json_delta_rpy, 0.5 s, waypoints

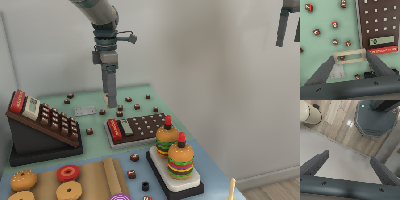R 317 -307 201, 0 0 -100, 0 100 0, 128. L 499 436 79, 0 1 -100, -95 31 0, 97. Base. Camera -257 807 460, 74 -52 -43, -58 -81 0

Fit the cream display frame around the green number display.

{"right": {"position": {"x": -0.1, "y": 0.2, "z": 0.1}, "rotation": {"roll": 0.1, "pitch": -0.1, "yaw": 0.0}}, "left": {"position": {"x": -114.0, "y": 9.3, "z": -16.8}, "rotation": {"roll": -0.2, "pitch": 0.4, "yaw": 0.0}, "grip": 0.68}, "base": {"forward": -0.1, "left": 0.0, "turn_left": 0.0}}
